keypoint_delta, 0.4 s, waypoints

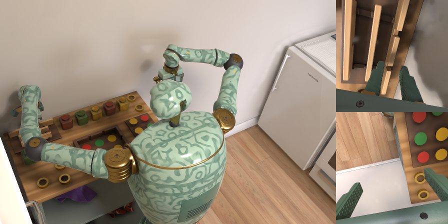R 119 1173 1316, 0 100 0, -85 0 -52, 110. L -503 1298 1164, -10 98 18, -50 -21 84, 28. Base. Camera 2238, 7 71 70, 100 -10 0

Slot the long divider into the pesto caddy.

R500500500 L495539497 B500500500
